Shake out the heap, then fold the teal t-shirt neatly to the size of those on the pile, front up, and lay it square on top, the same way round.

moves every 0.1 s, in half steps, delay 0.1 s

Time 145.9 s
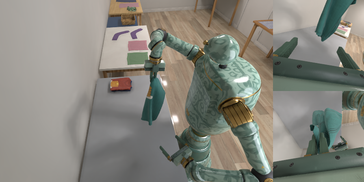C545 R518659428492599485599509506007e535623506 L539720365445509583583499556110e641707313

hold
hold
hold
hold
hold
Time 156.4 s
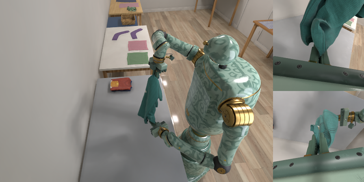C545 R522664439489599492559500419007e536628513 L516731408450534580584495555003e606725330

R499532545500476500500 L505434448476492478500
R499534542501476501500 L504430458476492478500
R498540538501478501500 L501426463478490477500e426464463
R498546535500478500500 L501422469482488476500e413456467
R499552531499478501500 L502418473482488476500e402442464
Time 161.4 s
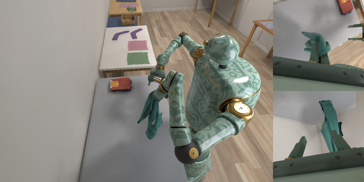C545 R525704462467549419592499462070e590656558 L518657400465586538556486582003e544652319

R509516492476498512500 L500480508
R507514493479498509500 L500484506500498500500
R509516492480498508500 L501484504500498500500
R509516489479498509500 L500482506499498499500
R509516489477498511500 L501482507
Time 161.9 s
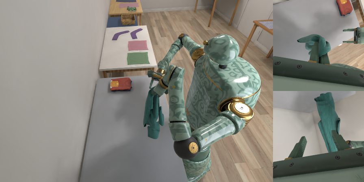C545 R528709460465528411593499463070e589659558 L518653401466586537555487582003e543646321

R507514490480498511500 L500484506
R506510492484500510500 L501488504500498500500
R503504494491500505500 L501494501
L500496500
hold
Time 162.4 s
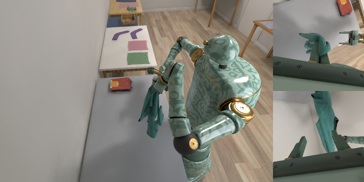C545 R529711459464518408593500464070e588663557 L518651402465586537554487583003e542644322

hold
hold
hold
hold
hold
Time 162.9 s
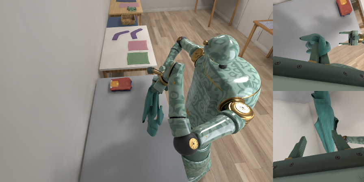C545 R529711459464518408593500464070e588663557 L518651402465586537554487583003e542643322

hold
hold
hold
hold
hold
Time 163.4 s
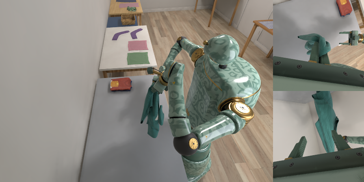C545 R529710459464518408593500464070e588663557 L517651402465586537554487583003e542643322

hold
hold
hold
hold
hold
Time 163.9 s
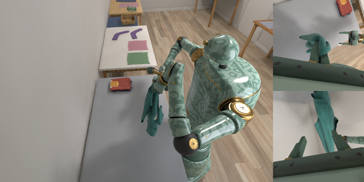C545 R529710459464518408593500464070e588663557 L517651402465586537554487583003e542643322

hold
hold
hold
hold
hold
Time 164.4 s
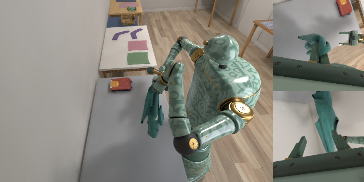C545 R529710459464518408593500464070e588663557 L517651402465586537554487583003e542643322

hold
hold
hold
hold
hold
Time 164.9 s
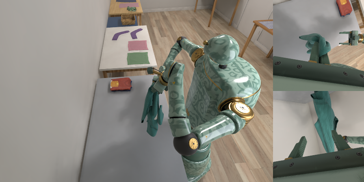C545 R529710459464518408593500464070e588663557 L517651402465586537554487583003e542643322

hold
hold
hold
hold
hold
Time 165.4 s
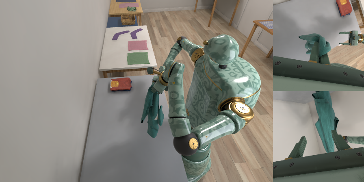C545 R529710459464518408593500464070e588663557 L517651402465586537554487583003e542643322

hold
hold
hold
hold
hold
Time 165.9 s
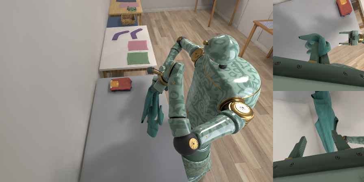C545 R529710459464518408593500464070e588663557 L517651402465586537554487583003e542643322

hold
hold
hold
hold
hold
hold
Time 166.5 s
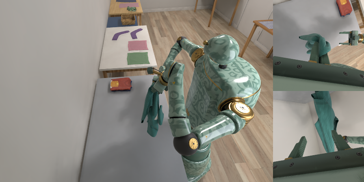C545 R529710459464518408593500464070e588663557 L517651402465586537554487583003e542643322

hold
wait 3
L501500499499506501500
R500500497 L501502499497512503500e496516504
R499502493499498501500 L501502499496518504500
R499502493 L499502499496522504500
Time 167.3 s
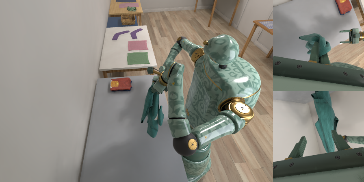C545 R528711458465517408593500464070e587664557 L518651402467587538561489578003e542646323

R499502493499498499500 L499502499494526506500
R500502492499496499500 L501502499494530506500
R500502492 L503502497494530506500
R499502493499498501497 L500502497494530506500
R499502493499498501497 L500502497494530506500
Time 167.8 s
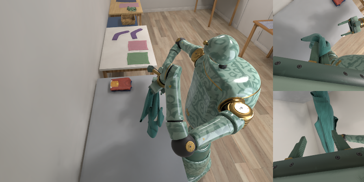C545 R528711456467516407594500467068e585666556 L517652401473587541580497559003e541650324

R499502490500496500500 L500502497494530506500e494520511
R499502490500496500500 L503504497494530506500
R500504492 L500504497494530508500
R499502493499498501500 L500502497494530508500
R499502493 L502502496494530506500
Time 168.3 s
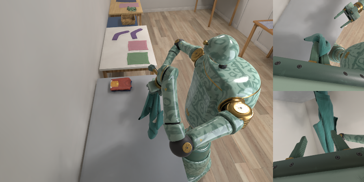C545 R527712454470515406595500469067e583668555 L517653401480588543594505534003e540654326

R500502492499496499500 L502502496494530506500
R500502492 L502504496494530506500
R497502491499498501500 L502504496494530506500e500496500
R500502492499496501500 L502502496494528506500
R500502492 L502502496494528506500e500492500
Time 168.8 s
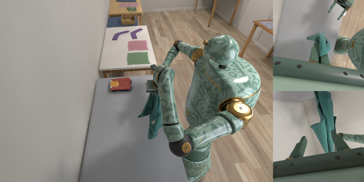C545 R527713451473514405596500472067e581670554 L517654400487590542599511507003e540655326

R499502493500498500500 L500502497494530506500e502490496
R499502493500498500500 L500502497496530507500e504488490
R500502492499496501497 L502502496496530507500
R499502490 L502504493493530507500
R497502491499498501500 L500504494494530506500e500490500
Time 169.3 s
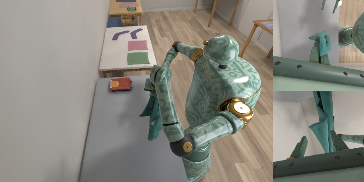C545 R527714449475513404597500475064e579672553 L517655398493591540596517478003e540653325

R499502493499498499500 L500502497494530506500e503484494
R500502492499496499500 L502502496494530506500
R500502492 L500502494494530506500e500492500
R500504492499498501500 L500504494494530506500e500490500
R499502493499498501500 L500502494494530508500e501486499
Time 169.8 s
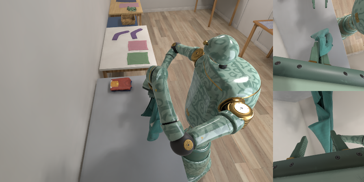C545 R526715447478512403597500477064e577674551 L517656397499594535583520449003e540649325

R499502493500496500500 L502502496494530508500e503480497
R500502492500496500500 L502502496494530506500
R500502492499498501497 L500502494494528506500e503482497
R499502493499498501497 L499504496494530506500e504478496
R500502492500496500500 L500502494494530506500
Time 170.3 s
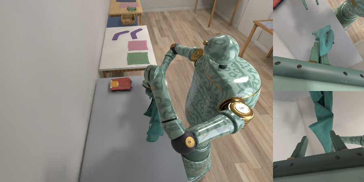C545 R526716445480511403598500480061e575676550 L517657396503595530567521428003e541644325

R499502490 L500502494494530506500
R497502491497498500500 L499504493494530506500e500488503
R499502493499498501500 L499504493494530506500e504480496
R500502492500496500500 L500502494496528507500
R500502492 L500500494494530508500e501482504
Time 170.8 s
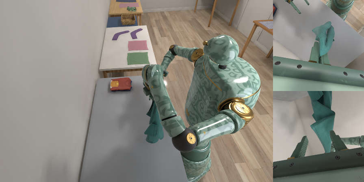C545 R525716442483510402599500483061e572677549 L516658394505597524543520412003e541641325

R500502492499498501500 L500502494493530507500e503478503
R499502493499498501500 L499502496494528506500
R499504493 L499502496496524504500e501490501
R499502496500498500500 L499500496496520504500
R502500496 L502500496497516503500
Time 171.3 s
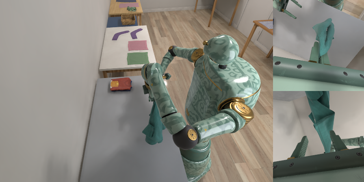C545 R525717440485509402599500485061e570678547 L516659393505598517518516403003e542637326

L501502499e503494497
Le503494497
hold
hold
hold
